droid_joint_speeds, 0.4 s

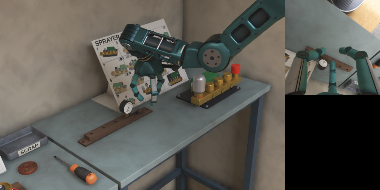R joints -22 35 66 -41 -110 -83, 532 112 133, 0 0 -100, -6 100 0, 42, tips 0 -29 153, 25 15 152, -25 15 152. Torso joints 811. Base. Camera -328 897 707, 68 -59 -44, -67 -74 -3

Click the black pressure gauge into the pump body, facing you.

[-0.02, -0.08, 0.20, -0.03, -0.09, -0.05, 0.72, 0.000, 0.000, 0.000, 0.000, 0.000, 0.000, 0.000, 0.000, 0.000, 0.000, 0.205, 0.000, -0.001]
